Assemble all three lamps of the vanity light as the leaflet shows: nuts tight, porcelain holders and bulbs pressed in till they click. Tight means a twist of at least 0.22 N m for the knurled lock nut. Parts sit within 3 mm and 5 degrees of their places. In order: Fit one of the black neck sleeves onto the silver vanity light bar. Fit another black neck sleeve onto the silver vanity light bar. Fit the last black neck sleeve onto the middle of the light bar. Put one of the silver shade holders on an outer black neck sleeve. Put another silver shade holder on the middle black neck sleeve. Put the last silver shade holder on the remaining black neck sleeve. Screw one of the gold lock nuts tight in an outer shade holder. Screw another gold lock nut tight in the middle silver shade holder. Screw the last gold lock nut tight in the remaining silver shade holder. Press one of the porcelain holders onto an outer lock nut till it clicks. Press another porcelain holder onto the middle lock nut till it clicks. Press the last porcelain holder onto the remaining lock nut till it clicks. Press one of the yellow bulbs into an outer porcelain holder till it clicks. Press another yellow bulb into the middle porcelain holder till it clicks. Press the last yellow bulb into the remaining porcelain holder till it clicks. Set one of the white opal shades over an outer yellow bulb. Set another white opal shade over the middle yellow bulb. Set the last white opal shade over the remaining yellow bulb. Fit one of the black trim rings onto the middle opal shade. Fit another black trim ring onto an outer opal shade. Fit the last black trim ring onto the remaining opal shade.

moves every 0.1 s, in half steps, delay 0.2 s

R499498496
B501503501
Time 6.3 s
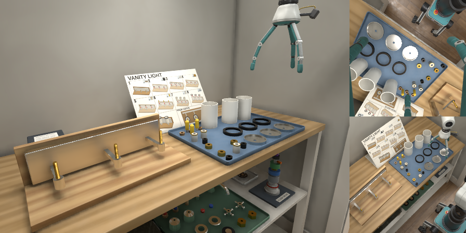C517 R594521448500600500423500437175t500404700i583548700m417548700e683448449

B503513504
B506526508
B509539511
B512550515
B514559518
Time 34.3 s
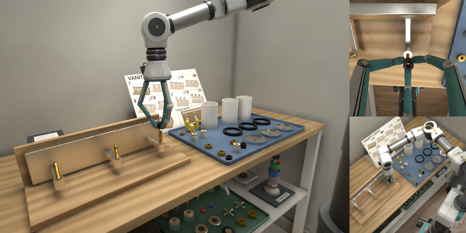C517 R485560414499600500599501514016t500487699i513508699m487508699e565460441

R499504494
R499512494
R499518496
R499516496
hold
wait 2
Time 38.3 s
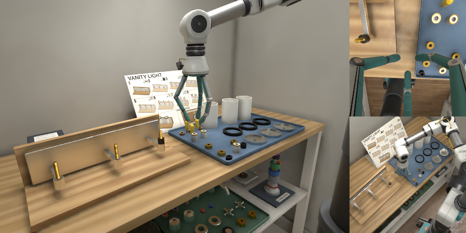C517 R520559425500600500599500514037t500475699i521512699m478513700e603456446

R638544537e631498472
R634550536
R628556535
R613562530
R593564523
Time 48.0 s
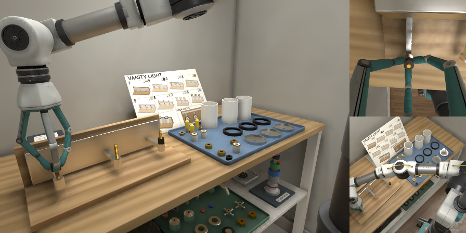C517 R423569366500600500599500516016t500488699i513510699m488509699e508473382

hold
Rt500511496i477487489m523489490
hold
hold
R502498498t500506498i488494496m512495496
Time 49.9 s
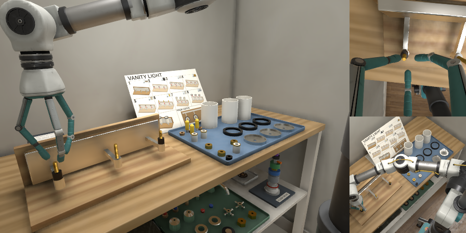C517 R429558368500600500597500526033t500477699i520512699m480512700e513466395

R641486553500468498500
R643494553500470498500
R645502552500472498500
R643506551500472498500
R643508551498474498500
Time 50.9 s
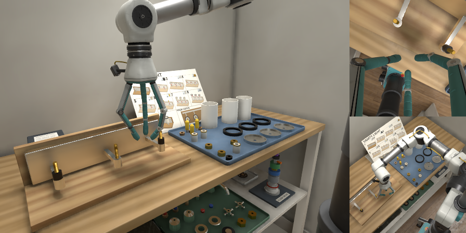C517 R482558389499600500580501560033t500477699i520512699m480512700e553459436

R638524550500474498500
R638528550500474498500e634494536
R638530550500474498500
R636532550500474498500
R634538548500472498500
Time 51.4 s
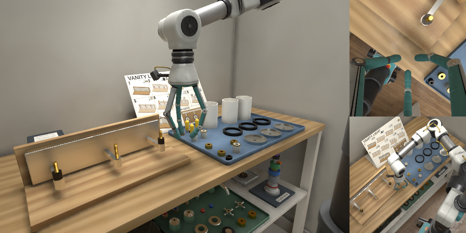C517 R509563400500600500568500573033t500477699i520512699m480512700e578458444

R634544546500470498500
R627550545500468500500
R612556540500468500500e612504493
R591560531500470500500
R560558520502476500500
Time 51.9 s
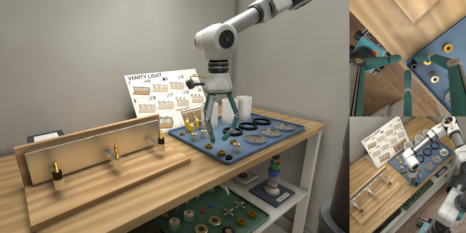C517 R534572409500600500552500585033t500477699i520512699m480512700e604459446

R532550511502482500500
R514534502
hold
hold
hold
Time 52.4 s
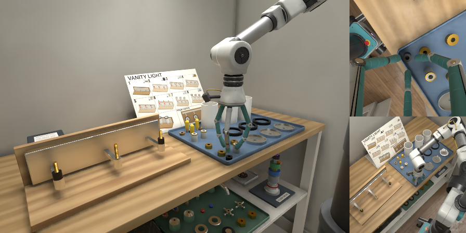C517 R542581412500600500542500591033t500477699i520512699m480512700e609461445

hold
R500498498
hold
R498498498
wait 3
R499506494500508500500t500502500i498498500m503498500
R499514494500514500500t500504500i496497500m505497500
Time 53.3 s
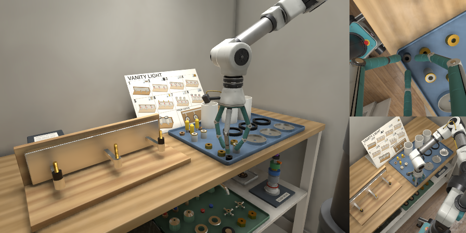C517 R541581412500600500542500591033t500477699i520512699m480512700e609461445

R499524494500514498500
R499530496500510500500t500504500i496498500m503498500
R499530496t500502500i497498499m503498499
R501526496t500507498i491495497m510494496
R501518496t500501500i499500500m502499500
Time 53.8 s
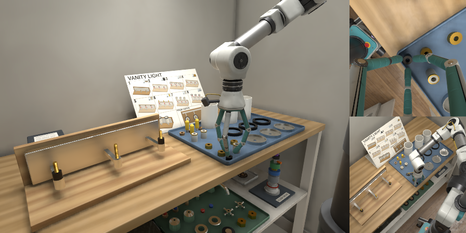C517 R541585412500600500548500588022t500482699i515509699m485509700e607464445

R499508496500500500500t500505499i493496498m507496498
Rt500504499
hold
Rt500504499i494497499
Rt500502500i496498499
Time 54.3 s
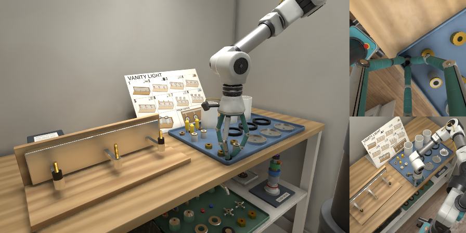C517 R541587412500600500548500588012t500487698i510506697m490506698e607465444

R502506498t500499501i498499500m503498500
R503506504t500497501i499500500m502499500
R506506509i500500501m501500501
R509506515t500496501i501501501m500500501
R509506519i502502501m499502501
R510506521t500498501m499502501
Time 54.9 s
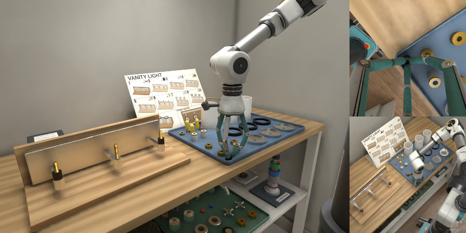C517 R542587412500600500548500588010t500487698i510505698m490504698e608464444

R510506523t500500501i501500500
R510506523t500499502i503502501m496502501
R512506524
R512508524
R512508524
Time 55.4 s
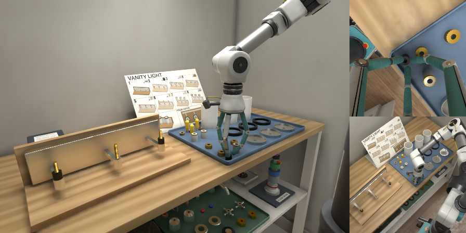C517 R543587416499600499548501588019t500482699i513508699m487507699e611464444

R512510524t500502500
R512510522t500503500
R509510519
Rt500503501
Rt500504501
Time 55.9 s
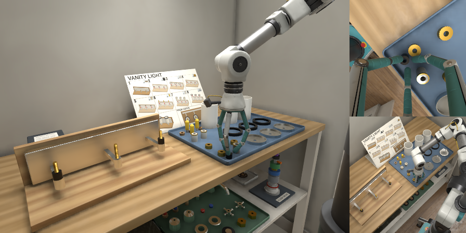C517 R544587420499600499548501588021t500482699i514508699m486508699e613463444

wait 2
R505510503
Rt500501500i502501500m498501500
Rt500494500i507504500m493504500
Rt500492500i507504500m493504500
Rt500491500
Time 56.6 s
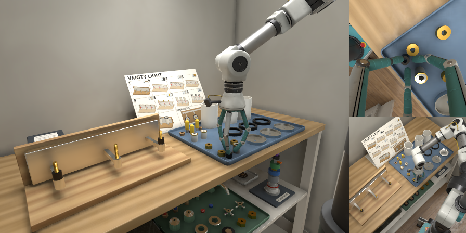C517 R544587420499600499548501588024t500482700i516509699m484509699e614463444

Rt500492501
Rt500492502
R502504498t500493502
R502494498t500494502e500490502
R502484498
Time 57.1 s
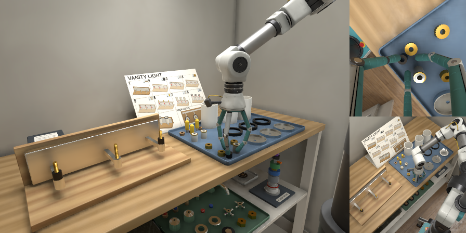C517 R545587421499600499548501588038t500473699i521512699m479512699e614463444

R502482498t500501501
R501486496t500502500
Rt500504499
hold
hold
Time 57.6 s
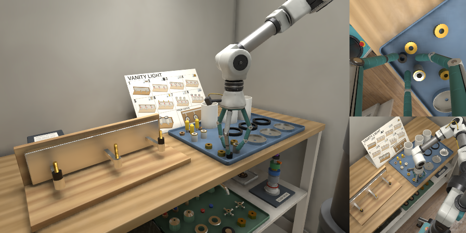C517 R545585421500600500548500588038t500472700i521512699m479512699e614461444

Rt500501500
R499498494t500503500i498499500m502499500
R494498487t500503499i497498499m503498499
R488500478500504500500t500508498i490494497m510494497
R488500480500526500500t500501500i499499500m501500500
R491498485500554500500t500506499i494496498m507496498
R497498492500576500500t500498501i504502502m496502502
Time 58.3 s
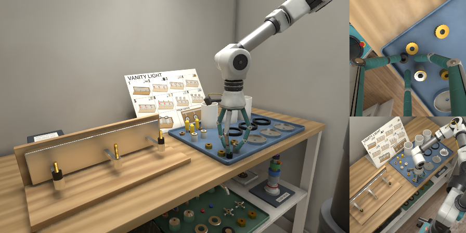C517 R544585419500600500549500587024t500480698i515509698m485509698e612462444

R499500494500582500500
R501508496502564500500m495503502
R500518498
R502524498
R500524498
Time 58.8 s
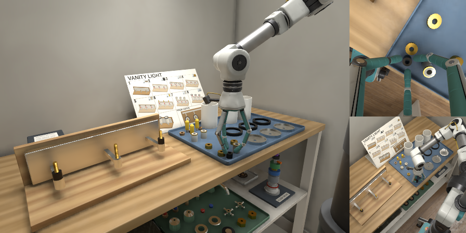C517 R543586418500600500581500558029t500479699i518510699m482510700e612464444

hold
R499508496
hold
hold
hold
